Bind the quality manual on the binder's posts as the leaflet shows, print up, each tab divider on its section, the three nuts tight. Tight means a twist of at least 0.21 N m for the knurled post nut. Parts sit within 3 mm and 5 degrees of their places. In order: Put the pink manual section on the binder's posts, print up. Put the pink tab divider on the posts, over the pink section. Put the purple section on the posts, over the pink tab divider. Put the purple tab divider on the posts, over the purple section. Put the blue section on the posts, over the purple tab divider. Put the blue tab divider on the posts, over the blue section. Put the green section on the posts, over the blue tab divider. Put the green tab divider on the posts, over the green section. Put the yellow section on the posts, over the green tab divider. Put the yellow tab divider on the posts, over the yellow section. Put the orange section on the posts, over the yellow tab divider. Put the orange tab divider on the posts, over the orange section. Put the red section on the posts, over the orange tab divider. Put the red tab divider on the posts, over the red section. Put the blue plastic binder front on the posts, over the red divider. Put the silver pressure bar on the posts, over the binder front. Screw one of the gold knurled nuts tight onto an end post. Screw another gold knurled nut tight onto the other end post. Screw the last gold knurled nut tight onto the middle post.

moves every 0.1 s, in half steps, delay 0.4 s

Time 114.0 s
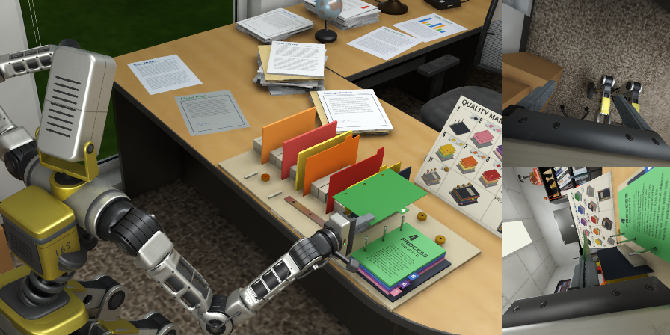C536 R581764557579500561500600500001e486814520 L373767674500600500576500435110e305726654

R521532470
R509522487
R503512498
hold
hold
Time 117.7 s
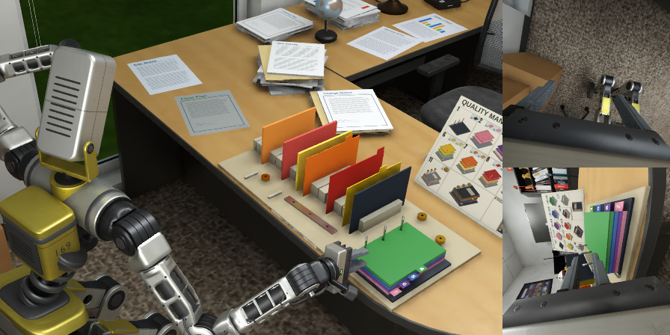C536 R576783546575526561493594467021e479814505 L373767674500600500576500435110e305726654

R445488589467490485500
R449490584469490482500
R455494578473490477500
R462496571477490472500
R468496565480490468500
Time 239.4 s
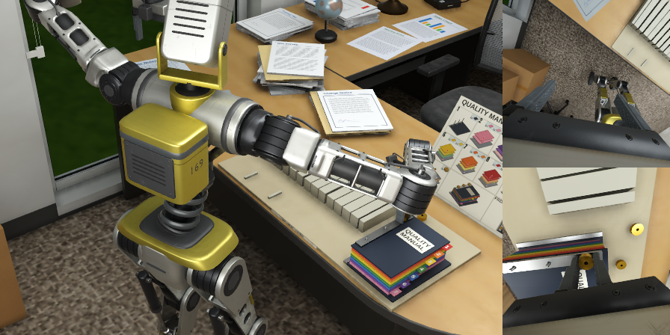C536 R609786584500600499580500560025e589711518 L437702667500600500584500446110e373661638

R499500503501608497500
R499500503501606497500
R501500502501606497500
R501498502499608498500
R501498502499608498500
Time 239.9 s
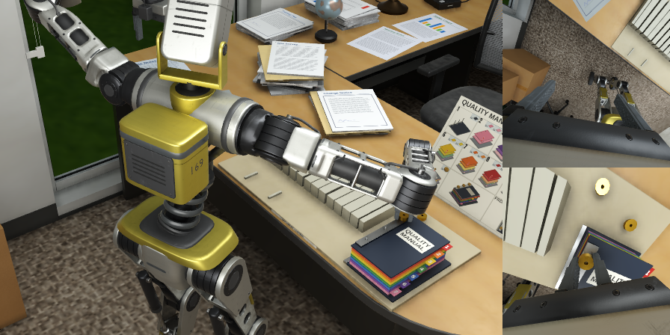C536 R609786584500600499594500467025e589711518 L437702667500600500584500446110e372661638

R501498502499608498500
R501498502499608498500
R501498502499606498500
R501498502499606498500e501498502
R501498502499608498500
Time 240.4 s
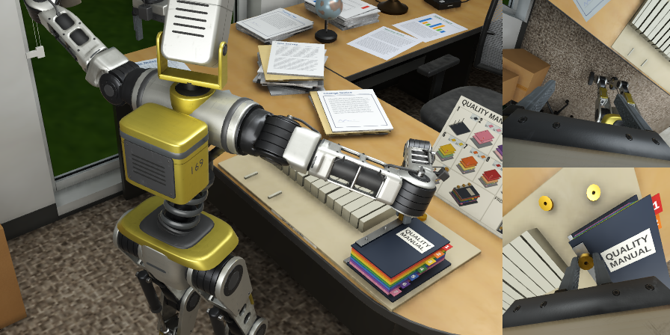C536 R609786584499600500525500403025e589712517 L437702667500600500584500446110e372661638

R501498502499608498500
R501498502499608498500
R501498502499608498500
R501498502499600498500
R500498500499564498500
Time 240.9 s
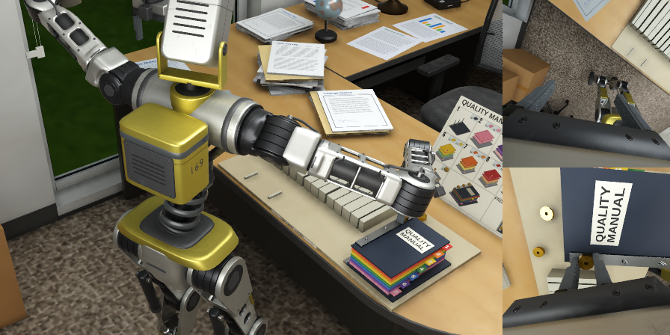C536 R609786584499600500433500426025e589712517 L437702667500600500584500446110e372661638

hold
hold
hold
R500498500500500500511
hold
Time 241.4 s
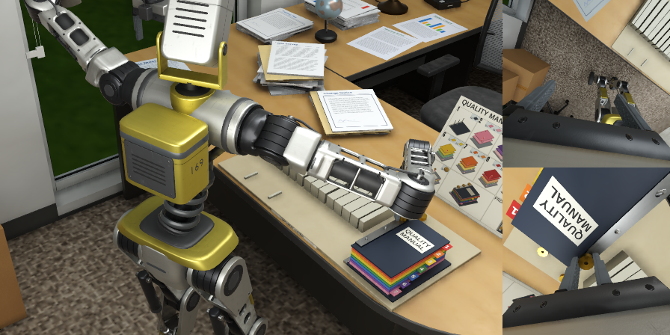C536 R609786584500600500400500493025e588713517 L437702667500600500584500446110e372661638

hold
R500500500
R500500500499476498500
R500500500499436498500
R500500500498406501500
R500502500498394501500
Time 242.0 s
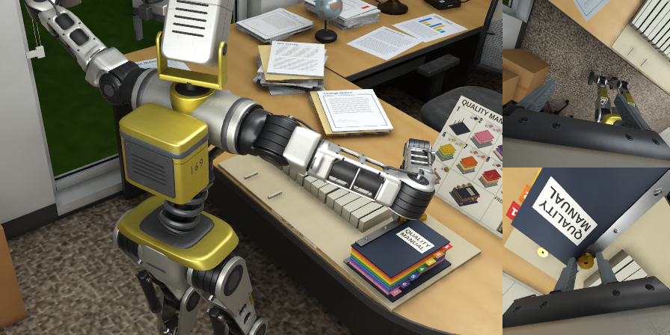C536 R609786584500600500400500494036e588713517 L437702667500600500584500446110e372661638

R500502500500392500500e503492501
R500500500501392502500
R500498500501394502500
R500500500500394500500
R500500500500392500500
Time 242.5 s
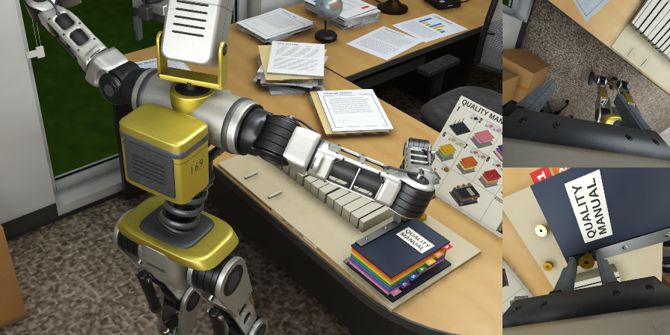C536 R609786584500600499421500439036e588713518 L437702667500600500584500446110e372661638

R500500500500392500500
R500500500500394500500
R502500499500394500500
R502500499498392501500
R500500500498392501500
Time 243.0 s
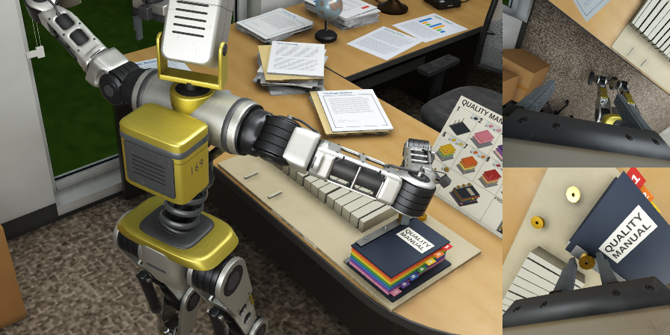C536 R609786584500600500508500400036e589712517 L437702667500600500584500446110e373661638

R498500501500394500500e502490499
R500500500500394500500
R502500499500392500500
R500500500500392500500
R500500500500394500500
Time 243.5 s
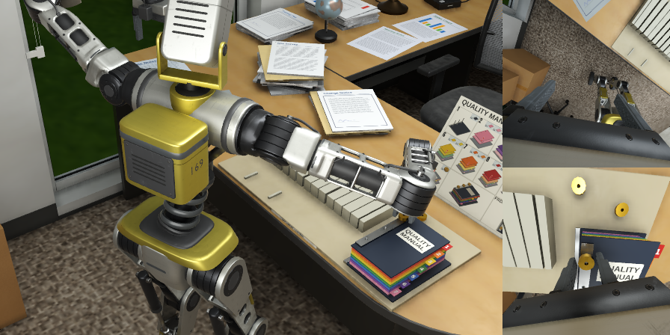C536 R609786584500600499587500451036e589712518 L437702667500600500584500446110e373661638

R500500500500394500500
R500500500500392500500
R500500500500392500500
R500500500500394500500
R500500500500394500500
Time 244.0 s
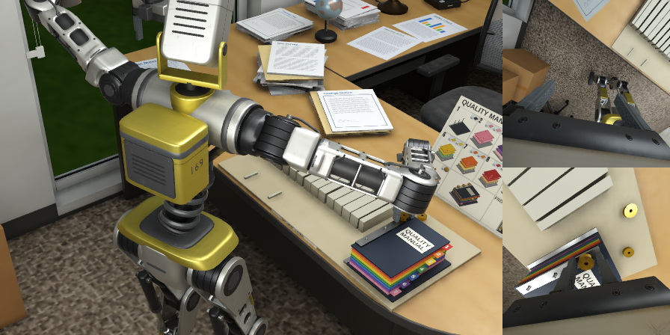C536 R609786584500600500593500536036e589711518 L437702667500600500584500446110e372661638

R500500500498392501500
R500500500498392501500
R500500500501394502500
R500500500501394502500e503490501
R500500500500416500500
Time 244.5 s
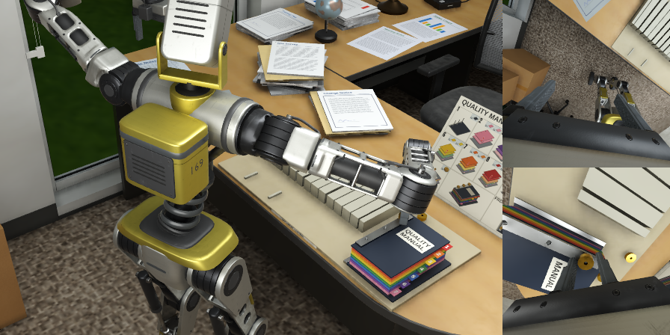C536 R609786584500600500512500599036e589711518 L437702667500600500584500446110e372661638

R500500500500458500500
R499500498500488500500
R500500500
R500500500500500500464
hold
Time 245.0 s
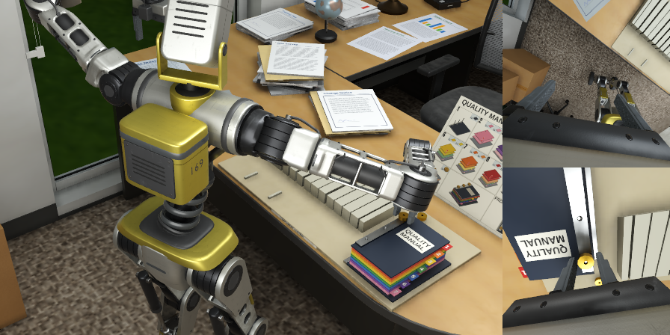C536 R609786584500600500428500570036e590709518 L437702667500600500584500446110e373661638

R500500500
hold
hold
hold
R498500501500544500500
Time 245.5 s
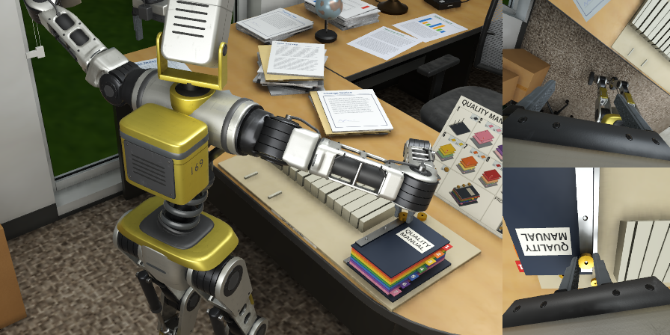C536 R609786584500600500425500566025e590709518 L437702667500600500584500446110e373661638

R500500500500588500500
R498500501500606500500
R498500501500606500500
R498500501500608500500
R498500501499608498500
R498500501499608498500
R499500503499606498500
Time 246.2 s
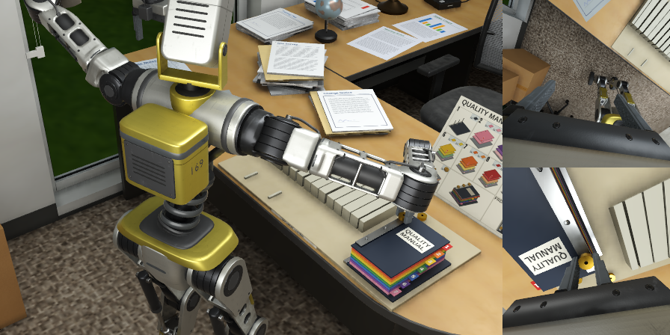C536 R609786584500600500466500594025e590710518 L437702667500600500584500446110e373661638

R499500503500606500500
R499500503500608500500
R499500503500608500500
R499500503500608500500e501496502
R499500503499608498500
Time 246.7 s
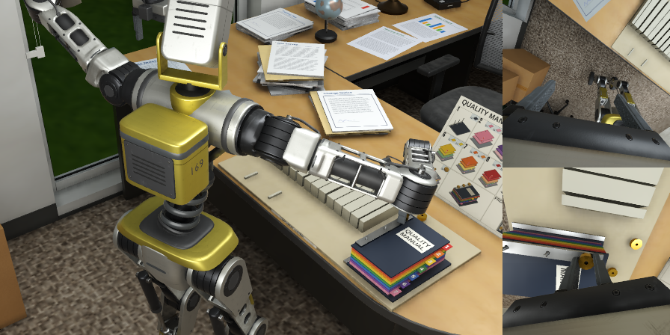C536 R609786584500600500559500581025e589711518 L437702667500600500584500446110e373661638

R499500503499608498500
R499500503500606500500
R499500503502606499500
R501498502501608497500
R501498502499608498500
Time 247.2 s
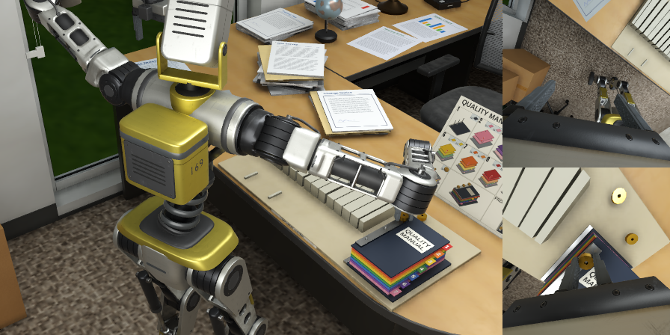C536 R609786584500600499600500496025e589711518 L437702667500600500584500446110e373661638

R501498502499608498500
R501498502499608498500
R501498502499608498500
R501498502499606498500e501498502
R501498502499608498500
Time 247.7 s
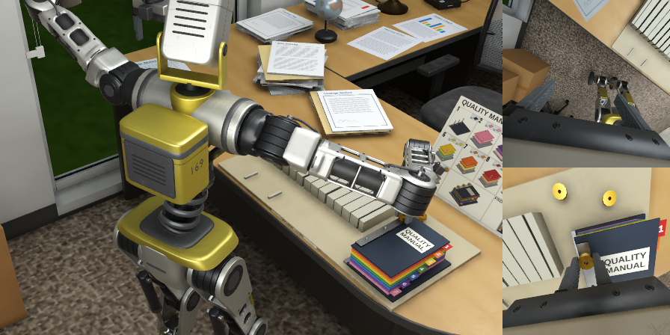C536 R609786584499600500552500415025e589712517 L437702667500600500584500446110e373661638

R501498502499608498500
R501498502499608498500
R501498502499608498500
R501498502499608498500
R500498500499600498500
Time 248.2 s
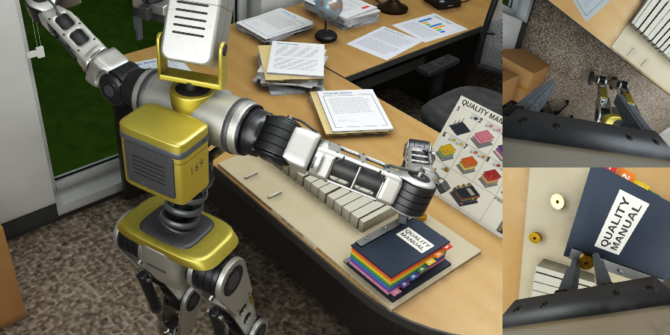C536 R609786584499600500458500409025e589712517 L437702667500600500584500446110e373661638

R500498500500564500500
hold
hold
R500498500500502500500
hold
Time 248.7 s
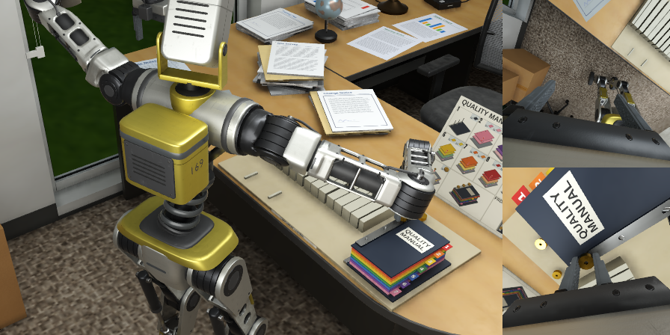C536 R609786584500600500403500474025e588713517 L437702667500600500584500446110e373661638

hold
hold
hold
hold
R500496500
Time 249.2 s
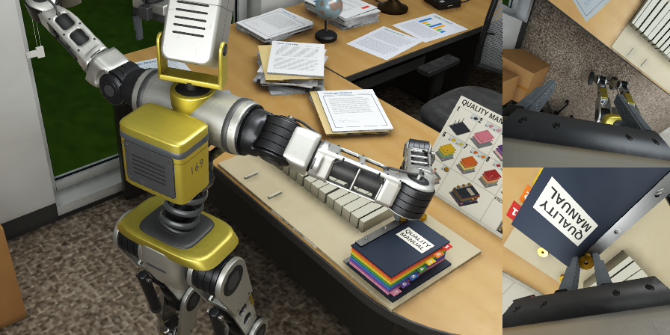C536 R609786584500600500400500493025e588713517 L437702667500600500584500446110e373661638

hold
hold
R500496500500500500511
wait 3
R500502500500476500500
R500502500500436500500
R500500500500406500500e503494505
R498500501500394500500
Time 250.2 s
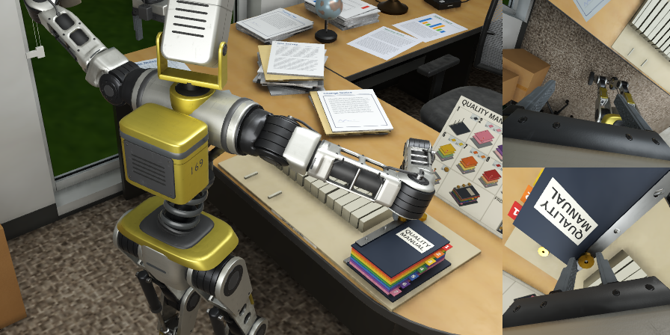C536 R609786584500600500400500493036e588713517 L437702667500600500584500446110e373661638

R499500498500392500500
R499500498500392500500
R500500500500394500500
R500500500500394500500
R500500500498392501500
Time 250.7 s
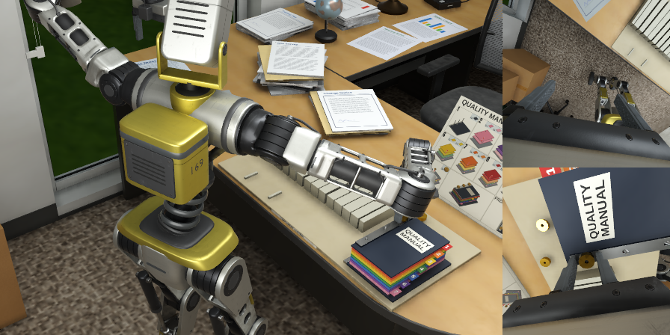C536 R609786584500600500428500430036e589712517 L437702667500600500584500446110e373661638

R500500500498392501500
R500500500500394500500
R500500500500394500500e503490501
R500500500500392500500
R501500502500392500500
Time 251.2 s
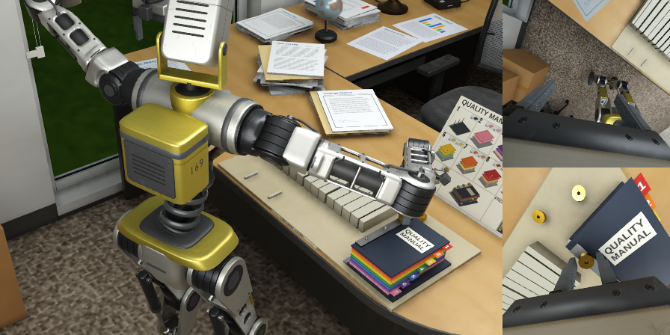C536 R609786584500600499518499402036e589712517 L437702667500600500584500446110e373661638

R500500500498394501500
R500500500498394501500
R500500500500392500500
R500500500501392502500
R501500497500394500500
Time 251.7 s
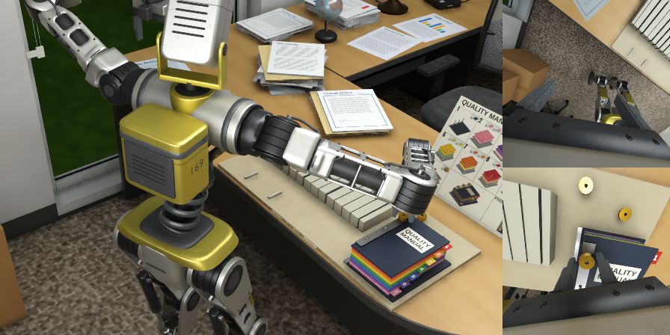C536 R609786584500600500592500460036e589711518 L437702667500600500584500446110e373661638

R500500500500394500500
R500500500500416500500
R500500500500458500500
R500500500500488500500
hold
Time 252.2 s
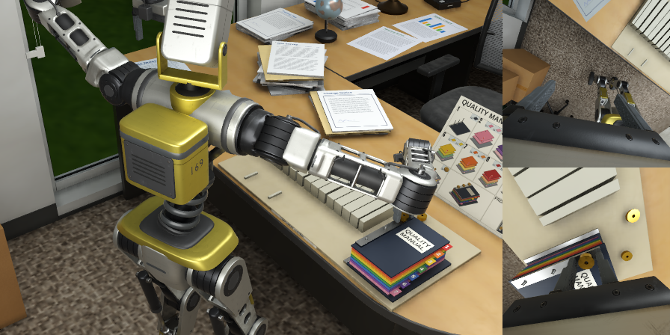C536 R609786584500600500589500546036e589711518 L437702667500600500584500446110e373661638

R500500500500500500464
hold
hold
hold
hold
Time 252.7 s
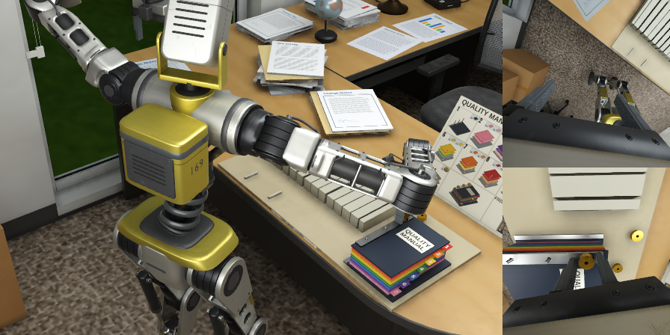C536 R609786584500600500565500576036e589711518 L437702667500600500584500446110e373661638

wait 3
R500502500
hold
hold
R500502500500542500504
R500502500500584500500
R500502500500602500500
R500502500500604500500e501496502
R500502500500604500500
R500502500500604500500
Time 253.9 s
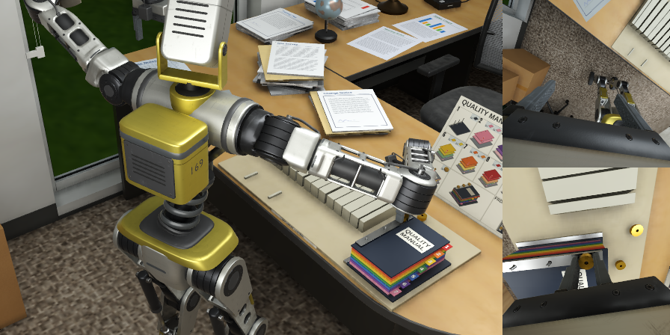C536 R609786584500600500579500562025e589711518 L437702667500600500584500446110e373661638

R500502500500604500500
R500502500499604498500
R500502500499602498500
R499502498500602500500
R499500498500604500500
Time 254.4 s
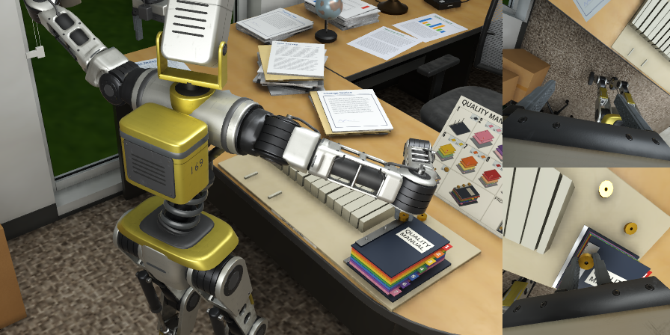C536 R609786584500600500598500482025e589711518 L437702667500600500584500446110e372661638

R498500501499604498500
R498500501499604498500
R498500501500596500500
R498500501500562500500
R498500501500526500504
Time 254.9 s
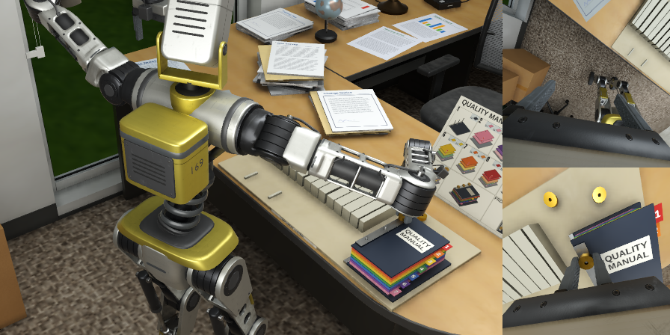C536 R609786584500600500535500406025e589712517 L437702667500600500584500446110e372661638

hold
hold
hold
hold
R500500500500502500514
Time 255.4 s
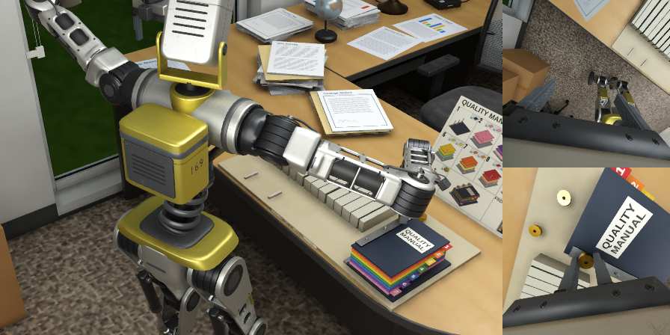C536 R609786584500600499481499402026e589713517 L437702667500600500584500446110e372661638

hold
hold
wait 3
R500482500
R501464502500498500500e504480495
R507446507500484500500
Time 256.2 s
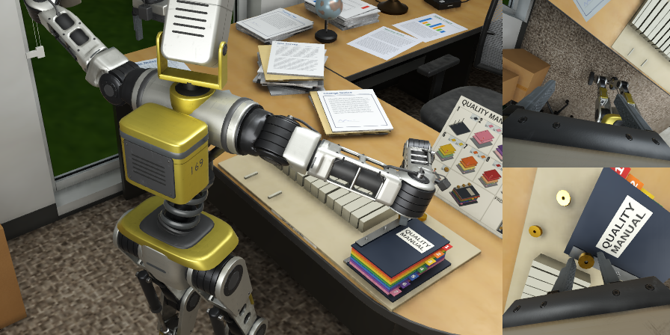C536 R609786584500600499480499402040e589713517 L437702667500600500584500446110e372661638

R513446513500466500500
R518474521500442500500
R527508531500422500500
R531526535500412500500
R530528536500410500500
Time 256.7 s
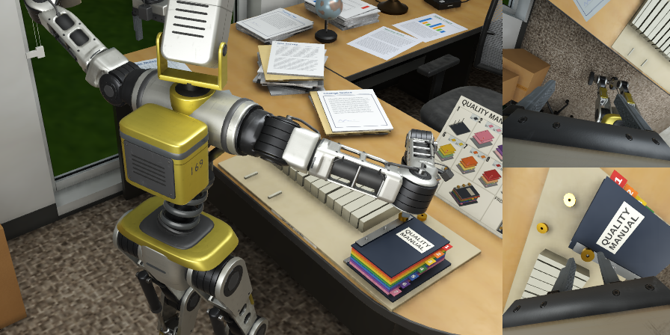C536 R610778585500600500488500401040e589710517 L437702667500600500584500446110e373661638

R529526534500408500500
R530526533500408500500
R531526535500410500500
R531526535502410499500
R530526536502408499500e497508552
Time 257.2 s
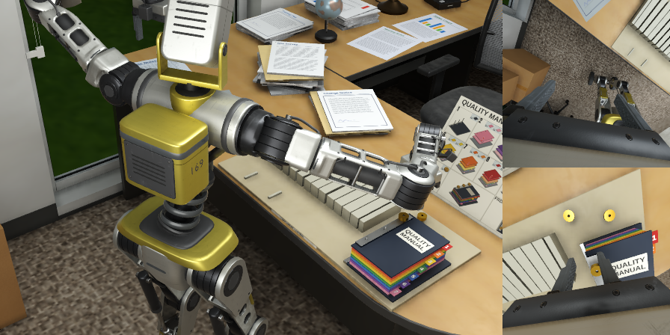C536 R617780593500600500557500418040e590714526 L437702667500600500584500446110e373661638

R529526534502410499500e497506554
R529526534500412500500
R527526531499420498500
R517528520501446497500
R510526508502472499500
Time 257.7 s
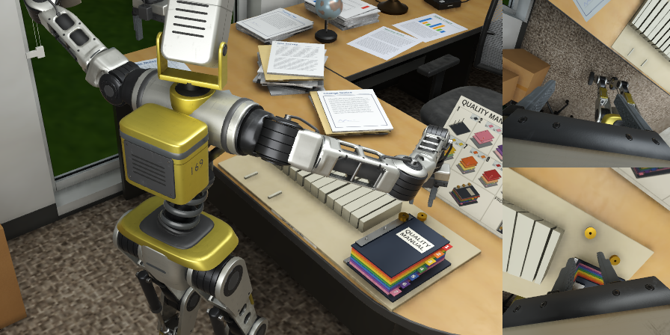C536 R624787601499600500598501479040e590718539 L437702667500600500584500446110e373661638

R504518502
hold
R500500500499500498500
hold
hold
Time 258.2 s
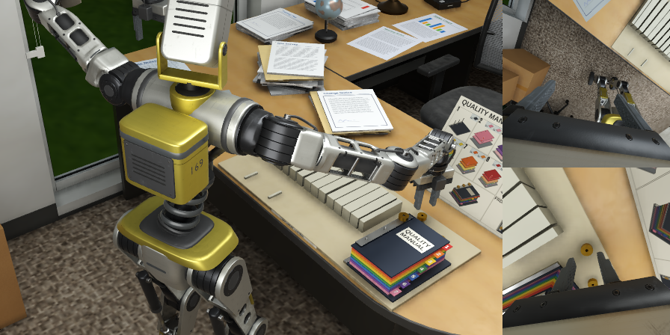C536 R630795607500600500593500537040e588721551 L437702667500600500584500446110e373661638

R501514502
R501528502
R501538502
R501540502
R500538500502500499500
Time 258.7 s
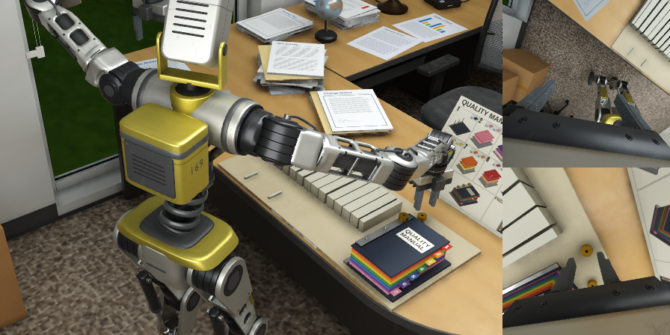C536 R630795607500600500593500537040e588721552 L437702667500600500584500446110e373661638

R500530500
R500518500
R500506500
hold
R500500500500500500460
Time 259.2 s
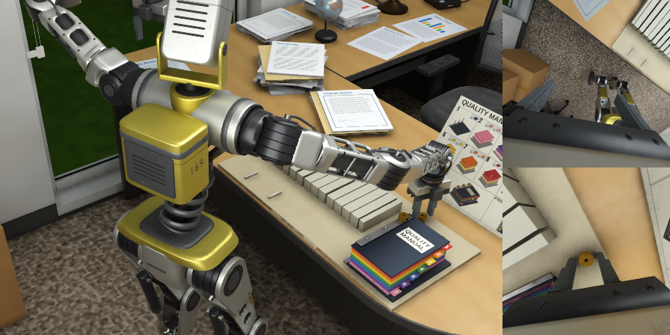C536 R630805607500600500593500537040e585725557 L437702667500600500584500446110e373661638

hold
hold
hold
hold
hold
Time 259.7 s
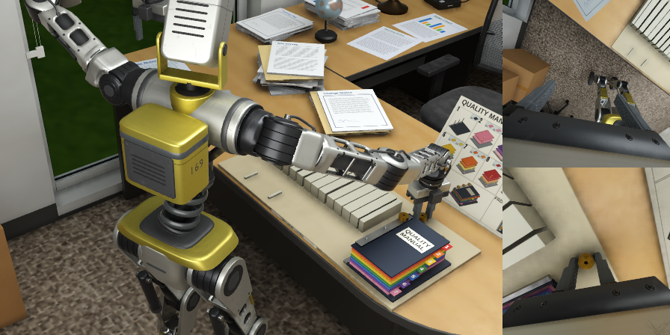C536 R630806607500600500593499537032e584726558 L437702667500600500584500446110e373661638

R500482500
R500462500
R501434497500498500500
R494416494501492502500
R477416479501468502500e526460433
R455432460498440501500e522460412
R440448443498422501500
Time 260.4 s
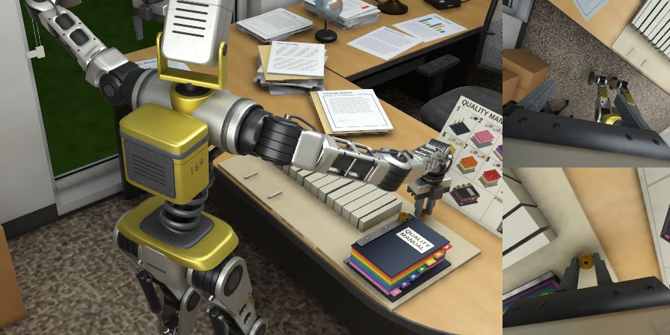C536 R630801608501600500593499537026e585725555 L437702667500600500584500446110e373661638

R434458438498414501500
R433468439499412503500
R433480439499410503500
R431492437498410501500
R431498437498410501500
